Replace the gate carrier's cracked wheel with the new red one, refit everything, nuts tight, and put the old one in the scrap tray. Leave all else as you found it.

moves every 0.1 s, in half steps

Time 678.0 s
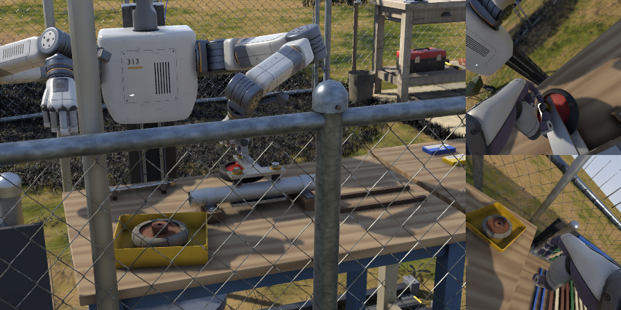C518 R409606607500600500517500401045t515517624i524576626m506577625r490540566l479539559e333578670 L505636660500600500535500406012t518472607i518436608m507455562r490458556l478458551e550570700

L502500498500366500500i499499500m500501502r500501502l500501501
L504500498500368500500m500501503e568502589
L502500500500368500500m500501505r500500503l500501502
L504498500498368502500m500500506r500500504e561494607
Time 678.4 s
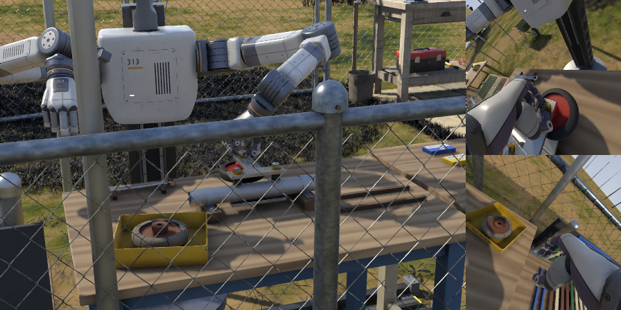C518 R409606607500600500517500401045t515517624i524576626m506577625r490540566l479539559e333578670 L505636660501600501594499467011t518472606i517435608m507456566r490459559l478459553e562571714

L502500500498368502500m500500505
L502500502498380500500m500500504r500500503l501500502e539486596
L500500502498392500500m500501504r500500503
L500498500498404500500r500500502l501502503e513474561
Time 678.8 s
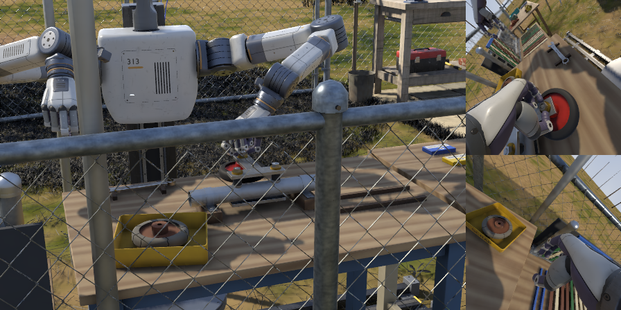C518 R409605608500600500517500401045t515517624i524576626m506577625r490540566l479539559e333578670 L506636660501600500590499543011t518472606i517435608m507457572r490459563l478460555e571568732

L500500500498416502500r500500502l501502503
L500500502500424502500r500500502l500501504
L500500504500428500500t499500500m499500501l500500502e499482518
L500500504502428500500r500501501e505502512
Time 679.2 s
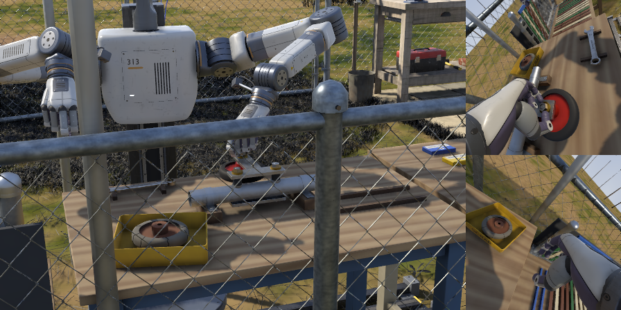C518 R409605608500600500517500401045t515517624i524576626m506577625r490540566l479539559e333578670 L506636660500600500558500581010t518472606i517435608m506457574r490459565l478461559e571563739

L500500502500426500500r500501501l500500501e508526502
L502500500500422500500e508538490
L502500498500416498500e505538472
L502500500500404498500e493540444
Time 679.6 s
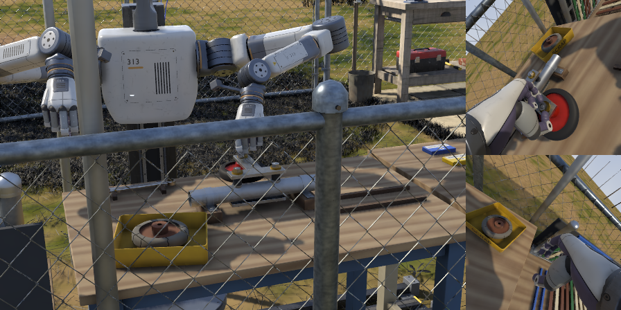C518 R409605608500600500517500401045t515517624i524576626m506577625r490540566l479539559e333578670 L506636660500600501510499599010t517472606i517435608m506457574r490460566l478461560e572569738

L500500500500388500500
L498500500500376500500i500500499
L498500500500370500500e432468373
L496500500500366498500e418466372
